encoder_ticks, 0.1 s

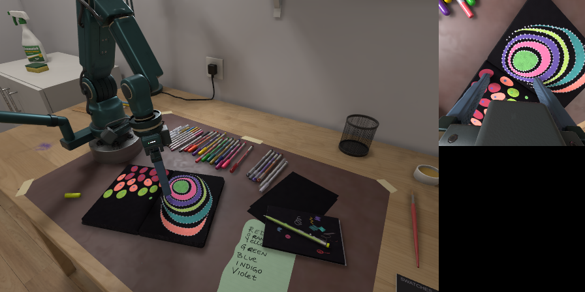R joints 1 19 129 3 25 -58, 244 -42 28, 12 2 -99, 80 -59 9, 80. Camera 626 -341 434, -48 68 -56, 82 57 -2
2065,2269,3512,2078,2334,1392,80

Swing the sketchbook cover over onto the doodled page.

2103,2256,3552,2083,2304,1303,80
